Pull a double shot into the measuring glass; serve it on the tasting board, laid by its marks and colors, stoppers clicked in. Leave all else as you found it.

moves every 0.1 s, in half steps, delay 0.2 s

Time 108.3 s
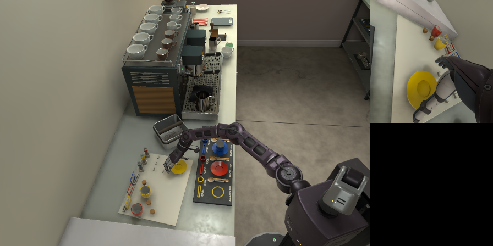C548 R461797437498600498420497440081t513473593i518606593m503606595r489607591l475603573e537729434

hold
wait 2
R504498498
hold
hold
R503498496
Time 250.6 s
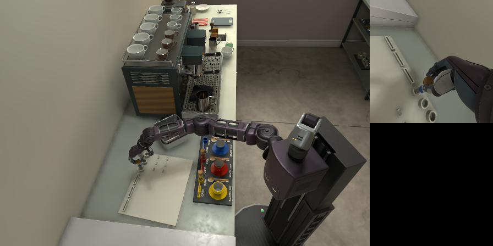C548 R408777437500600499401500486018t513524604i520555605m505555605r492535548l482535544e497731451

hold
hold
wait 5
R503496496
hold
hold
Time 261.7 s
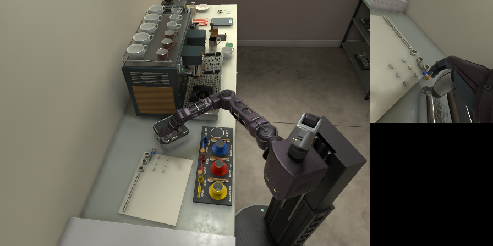C548 R441778464499600493400499503039t513514604i520565605m506566605r492534556l482533550e529727487

R427554521489532501500
R434562517489528501500
R456558512494520501500
R476546506496512502500
R492526502
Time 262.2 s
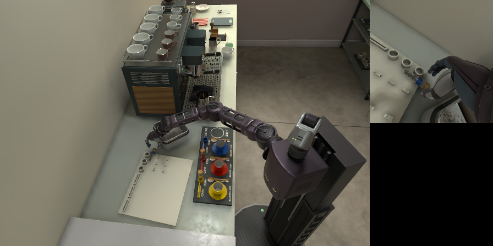C548 R424793469496599484404501528043t513512604i520566605m506567605r492534556l482533550e514735475

hold
hold
hold
hold
R503510501501500502500t500505500i500496500m500495500
R503520501
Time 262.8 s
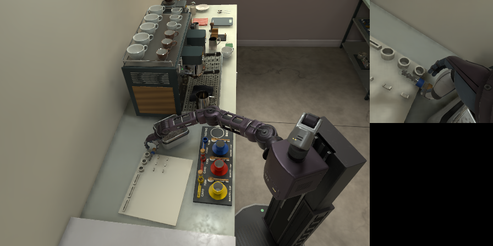C548 R422796469495598483405500530043t513512604i520566605m506567605r492534556l482533550e512737473

R503526501t500501500i500499500m500498500
R502522499t500505500i500498500m500499500r500500499l500500499
R504518498t500499500i500501500r500499500l500499500
R503512496t500505499i500497500m500497499r500500499
R502508499t500499500i500501500m499500500r500500501
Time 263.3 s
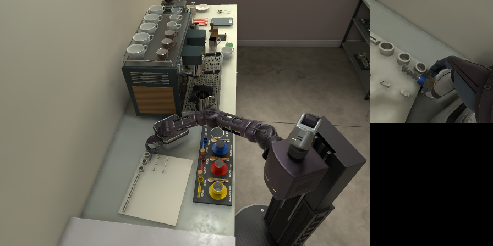C548 R422802470495598483405500530034t513517604i520563605m506563605r492534555l482533550e512740471

R502504499t500505500i500498500m500498500r500500499
Rt500498501i500500501m500500501r500500501
Rt500499500i500499500
hold
Rt500499500
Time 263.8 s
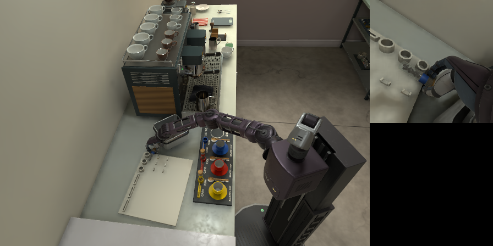C548 R422804470494598483405500530031t513518605i520562606m505562605r492534556l482532550e512741471

Rr500500499
hold
R504498498
hold
R504498498
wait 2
Rt500512500i500489500m500488500
hold
Rt500507500i500494501m500494500
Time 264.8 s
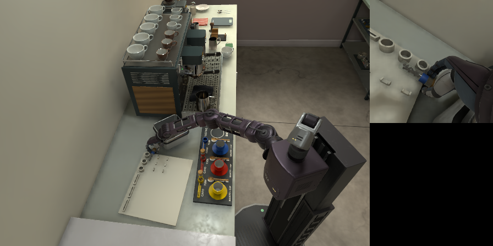C548 R422804470495598483405500530029t513519605i520560605m505560606r492534555l482532550e512741471

Rt501506498i500500499m500498498l500501499
Rt501512496i499498498m499496497r500500498l500500498
Rt501515495i499495498m499493497l501500498
Ri499494498r500500497l501500498
Rt502514496i499493498m500492497l501500498
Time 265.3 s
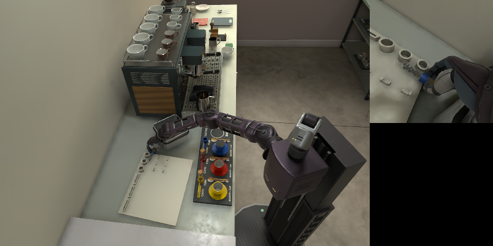C548 R422804470495598483405500530017t512525604i520555605m505555605r492534554l482533549e512741471

Rr500500498l500500498
Rr500500498l500500498
Rt501509497i500496499m500494498r500500498l500500498
Rr500500498
Rr500500498l500501498
Rm499495498r500501498
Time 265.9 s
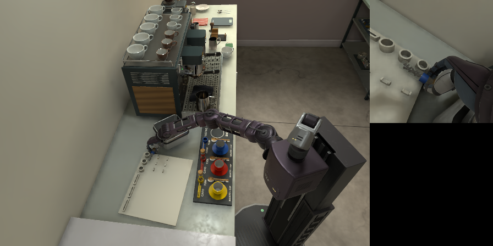C548 R422804470495598483405500530017t512524604i520554605m506554605r492533550l482533545e512741471

hold
hold
hold
R504472498r500501499l500501499
R504448498
R506428499503498501500e512462523
